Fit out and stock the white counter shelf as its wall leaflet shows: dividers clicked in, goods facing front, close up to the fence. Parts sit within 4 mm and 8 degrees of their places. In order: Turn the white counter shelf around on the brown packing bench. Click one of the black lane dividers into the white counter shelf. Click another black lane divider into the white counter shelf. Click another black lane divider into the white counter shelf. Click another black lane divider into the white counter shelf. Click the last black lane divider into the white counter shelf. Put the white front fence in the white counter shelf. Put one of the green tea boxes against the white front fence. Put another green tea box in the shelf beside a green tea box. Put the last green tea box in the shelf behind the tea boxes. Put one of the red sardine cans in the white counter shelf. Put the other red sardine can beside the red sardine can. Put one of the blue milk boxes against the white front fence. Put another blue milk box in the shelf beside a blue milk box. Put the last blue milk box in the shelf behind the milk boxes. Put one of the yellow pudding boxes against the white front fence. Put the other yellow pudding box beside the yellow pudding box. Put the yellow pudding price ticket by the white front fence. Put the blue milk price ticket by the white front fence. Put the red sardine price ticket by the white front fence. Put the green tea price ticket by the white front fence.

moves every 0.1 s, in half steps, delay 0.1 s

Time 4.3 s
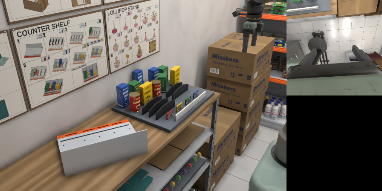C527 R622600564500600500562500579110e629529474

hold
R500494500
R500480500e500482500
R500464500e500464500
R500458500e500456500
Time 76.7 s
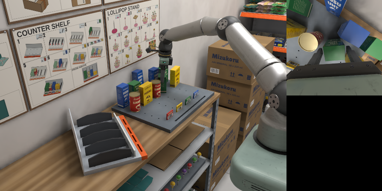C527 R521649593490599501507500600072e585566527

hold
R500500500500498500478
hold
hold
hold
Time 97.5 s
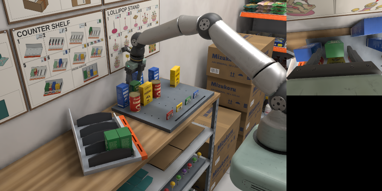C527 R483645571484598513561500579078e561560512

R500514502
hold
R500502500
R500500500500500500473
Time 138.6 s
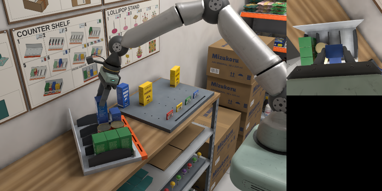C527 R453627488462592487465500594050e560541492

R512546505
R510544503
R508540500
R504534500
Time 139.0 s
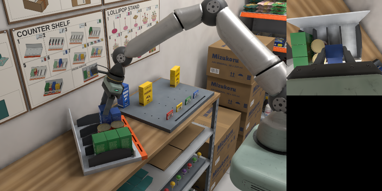C527 R455636489462592486465500594050e559543494

R504526502
R502514500
R500502500
hold
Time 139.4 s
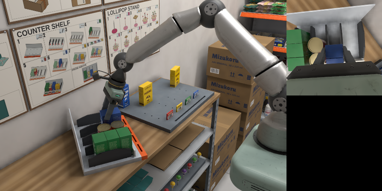C527 R456642489463592486465500594050e558545495

hold
R500500500500500500510
R500500500500500500507
hold
hold
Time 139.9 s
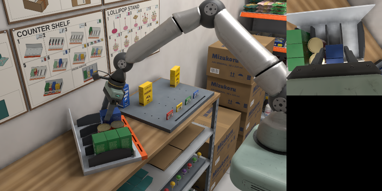C527 R456642489463592486465500594057e558545495

R500488500
R500466500e514488503
R502448504500506500500
R503442510500518496500
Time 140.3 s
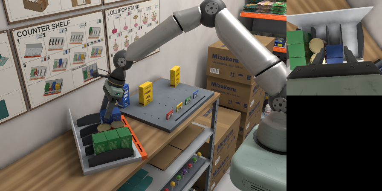C527 R456638489462592486465500594057e559544495

R505448520500528494500
R506456540502534494500
R513464565502536492513
R516474583500536492500
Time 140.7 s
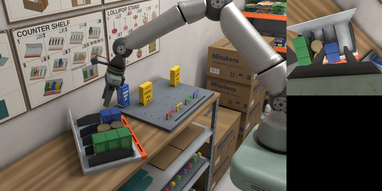C527 R457628492463593493481500598057e561537490

R519484599500536492500
R522494607500534492500
R522500609500530494500
R522504609498526494500
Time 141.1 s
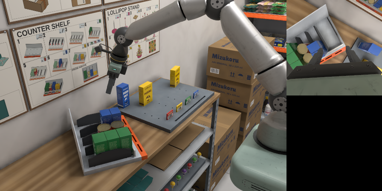C527 R460623512468595503508500600070e562538491

R522508609498528494500
R522514609498532494500
R521520599498534494500
R518526583498536494500
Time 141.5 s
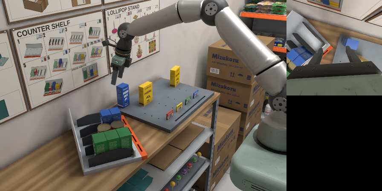C527 R466625539475596508533500594070e560545497

R513532559498534494500
R508536536498532494500
R505528518498526496500
R502512504
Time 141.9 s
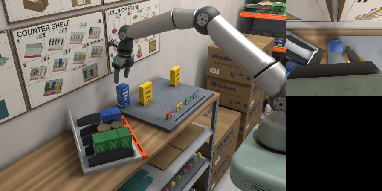C527 R469630552482598512554500584070e555553501

hold
hold
hold
R500516502
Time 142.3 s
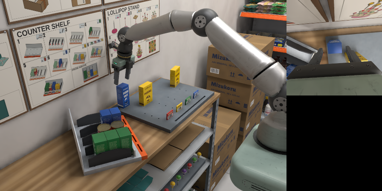C527 R469633554484598513561500579070e554554501

R500532502
R500538500
R500534500
R500526500e500512508
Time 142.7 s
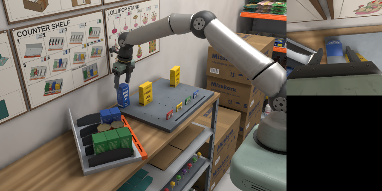C527 R469639554484598513561500579070e553556502

R500516500e502508508
hold
hold
R498500500500500500473
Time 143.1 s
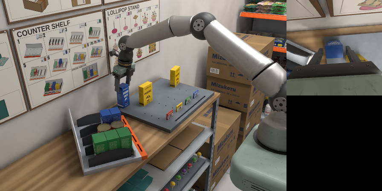C527 R470642554484598513561500579070e553558503

hold
hold
hold
R500496498
R500478498
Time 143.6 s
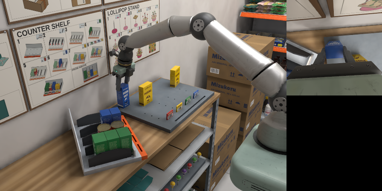C527 R469642554484598513561500579050e553558503

R500454500
R500438500500498500500
R500430500500492500500
R500414500500482500500
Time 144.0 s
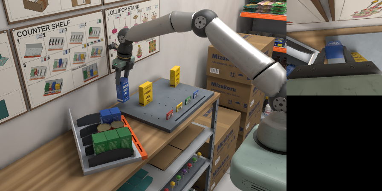C527 R469632554484598512559500580050e554555502

R500404498500474500500
R496400494500472500500
R493408482500470500500
R482434455500468500500
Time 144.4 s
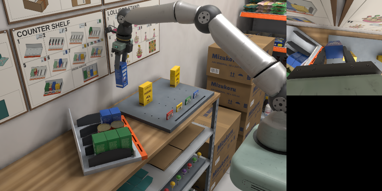C527 R469611553482598509543500590050e556551500

R474462433500466500500
R466486414500468500500
R465502404500470500500
R463506400500470500500
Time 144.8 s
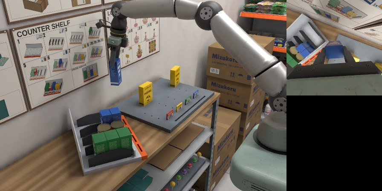C527 R463605537480598504519500598050e556547496

R463508400500470500500
R463508402500470500500e487496479
R463508402500470500500
R463508402498472500500
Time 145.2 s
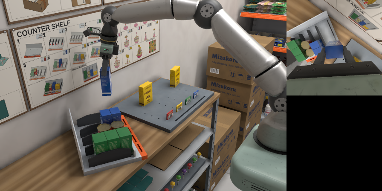C527 R455607515480598500496499600050e554544490

R463508402498472500500
R465514404500470500500
R467522410500470500500
R476546429500478500500
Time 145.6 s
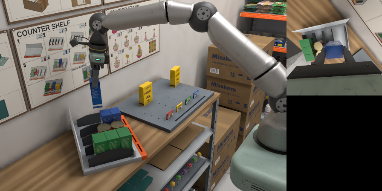C527 R447610493481598495473500596050e548546484

R484566455500488500500
R493562480
R498546494
R500522500
